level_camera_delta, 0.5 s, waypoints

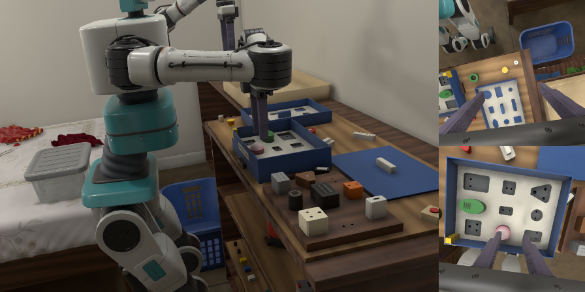R 80 394 1147, 0 100 0, 21 0 -98, 48. L 15 220 1597, 0 100 0, -14 0 99, 128. Base. Camera 510, -4 35 94, 99 10 0

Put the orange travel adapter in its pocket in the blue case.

R608500338500500500500 L500500500 B500500500
